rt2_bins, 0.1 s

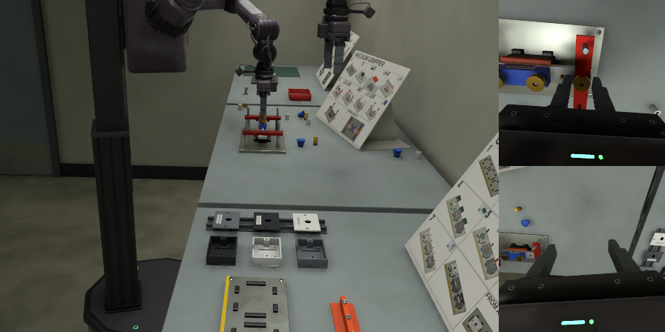R 494 -350 1155, 0 0 -100, -10 -100 0, 79. L 412 41 929, 0 0 -100, 28 96 0, 31. Base. Camera -57 -1633 1390, 23 91 -36, 97 -24 2

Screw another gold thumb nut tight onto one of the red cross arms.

0 128 128 128 128 128 128 72 128 128 128 128 128 128 255 128 128 128
